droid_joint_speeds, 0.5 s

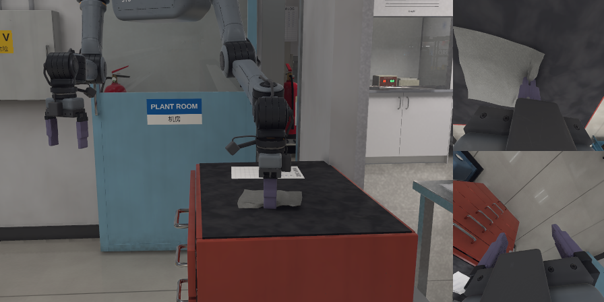R joints 14 -7 -29 83 6 -98 24, 463 -18 1039, 0 0 -100, 0 -100 0, 94. L joints 20 18 33 50 -13 -78 83, 450 566 937, -3 -1 -100, 95 31 -3, 2. Torso joints 703. Camera 1430 902 1271, -89 -41 -20, -41 91 -1

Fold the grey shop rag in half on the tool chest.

[0.00, 0.00, 0.00, 0.00, 0.00, 0.00, 0.00, 0.00, -0.24, -0.10, 0.16, 0.48, -0.46, 0.02, 0.37, 1.00, 0.001]
